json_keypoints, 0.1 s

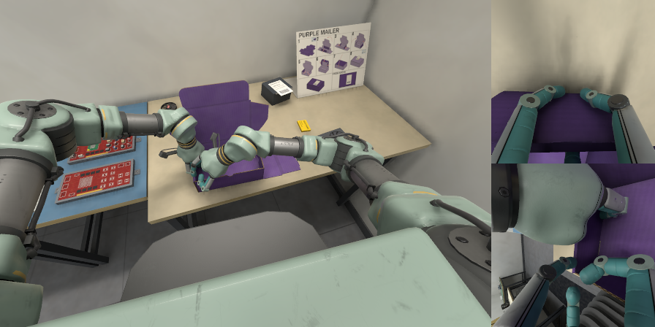R 449 78 92, 18 69 -70, -41 -59 -69, 10, tips 0 -2 147, 17 9 108, -16 10 108. L 537 85 18, 5 2 -100, 82 57 6, 20, tips 0 21 147, 22 -10 149, -6 -5 140. Base. Head -13 55. Camera 94 -16 628, 55 -13 -82, -22 -98 0
{"right": {"points": [427.1, -5.0, 176.3, 455.0, 86.8, 102.6, 442.5, 68.7, 81.6], "thumb": [0.0, -1.7, 147.3], "index": [16.7, 9.2, 108.4], "middle": [-16.3, 9.6, 108.2]}, "left": {"points": [530.1, 82.6, 138.0, 552.8, 96.3, 19.2, 520.3, 73.6, 17.1], "thumb": [0.0, 21.4, 147.4], "index": [22.1, -10.5, 148.9], "middle": [-5.8, -5.1, 140.0]}, "base": [0.0, 0.0, 0.000], "head": [-0.221, 0.964]}

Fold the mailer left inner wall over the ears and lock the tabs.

{"right": {"points": [429.1, -12.8, 161.0, 456.1, 78.3, 86.2, 443.4, 60.2, 65.7], "thumb": [0.0, 1.4, 146.3], "index": [16.0, 9.3, 108.1], "middle": [-16.4, 9.4, 108.0]}, "left": {"points": [529.0, 82.9, 131.6, 545.5, 91.6, 12.4, 525.2, 77.5, 11.1], "thumb": [0.0, 12.6, 144.3], "index": [14.6, -14.0, 148.1], "middle": [7.9, 4.2, 128.2]}, "base": [0.0, -0.2, -0.001], "head": [-0.219, 0.963]}
